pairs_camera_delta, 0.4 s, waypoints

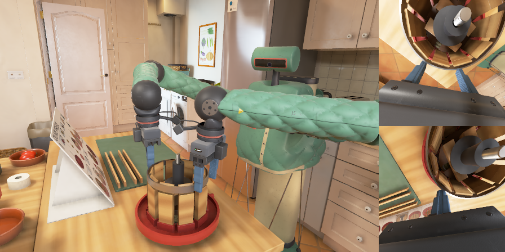R -119 114 715, 1 97 26, 35 24 -91, 0. L 44 146 623, -6 95 30, 52 -23 82, 72. Base. Camera 476, 2 -96 -28

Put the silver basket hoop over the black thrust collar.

R: position x=+3 y=+6 z=+0 rotation rx=-0.3 ry=+0.1 rz=-0.5 | L: position x=-2 y=+5 z=+4 rotation rx=+0.3 ry=-0.2 rz=+0.6 grip=-1 | base forward=+0 left=+0 turn_left=+0.0
